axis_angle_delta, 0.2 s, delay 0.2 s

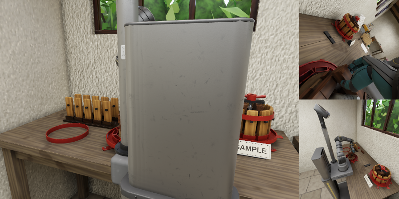R 289 268 187, -15 5 -99, 4 -100 -6, 22, tips 13 22 104, 19 57 105, 5 56 105. Base. Camera -521 -72 444, 90 34 -26, 36 -93 0

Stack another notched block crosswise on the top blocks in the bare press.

position: 0.0 0.0 -0.1; rotation: -0.24 0.58 0.78 1.7; gripper: 0.7; thumb: 0.3 2.9 -1.2; index: -0.1 -1.4 -0.5; middle: 0.0 -1.6 -0.7
base: 0.0 0.0 0.0
